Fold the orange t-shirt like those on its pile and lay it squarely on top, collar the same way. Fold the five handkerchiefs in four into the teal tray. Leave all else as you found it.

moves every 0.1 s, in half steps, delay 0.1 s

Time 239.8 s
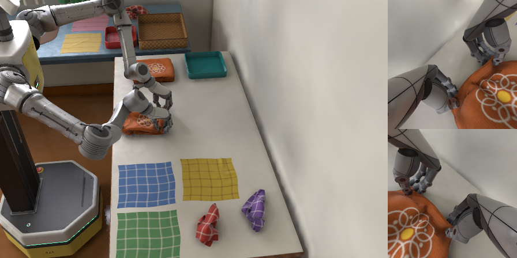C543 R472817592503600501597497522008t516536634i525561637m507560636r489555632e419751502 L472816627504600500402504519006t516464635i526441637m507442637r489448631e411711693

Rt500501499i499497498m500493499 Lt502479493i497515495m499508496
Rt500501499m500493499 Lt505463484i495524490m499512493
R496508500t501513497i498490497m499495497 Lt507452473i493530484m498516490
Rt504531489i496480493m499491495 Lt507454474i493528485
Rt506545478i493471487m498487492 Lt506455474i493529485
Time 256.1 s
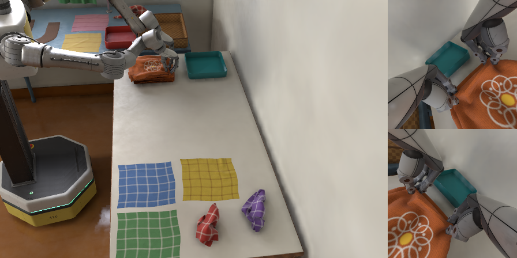C543 R475805698490599496591511539008t517539633i526561637m506564635r489565632e419740608 L469805732489599500401489502008t517460633i526438636m507434636r489435632e375706756

R498498498i499516498r500510499 Li498485499m499490499r500489499
Rt499495500i499505499m500506500 Lt499505500i498495500m500497500
Rt500501500i499499500 Lt500499500i500501500
R500498500
R502498500t500501500 L502496500
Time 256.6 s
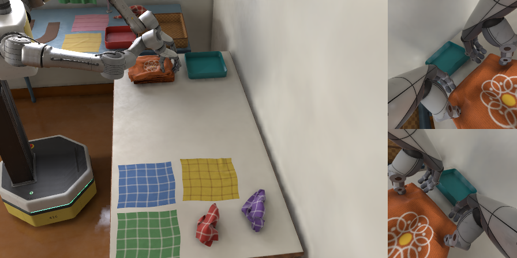C543 R475805698490599496591511539041t514522634i525579635m506579635r489579631e419740608 L469805732489599500401489502041t514478634i525420635m507421635r489421631e375706756

R504496501 L504496501i500501500
R506496501 L504498500
R506496501 L504498500
R504496500 L504498500
R504496500 L502498500
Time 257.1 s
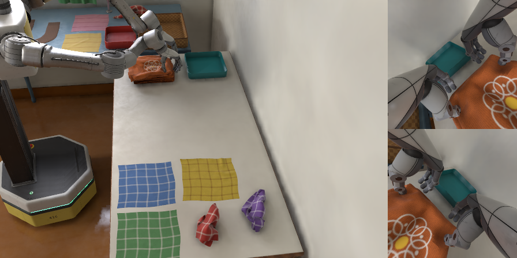C543 R477805698490599496591511539040t514523634i525578636m506579635r489579631e419739610 L471805732489599500401489502040t514477634i525421635m507421635r489421631e376707755

R504496501 L502496500
R504496501 L504496501
R506496499500502500500 L504496501
R506498499 L504498500
R504498501 L504496500
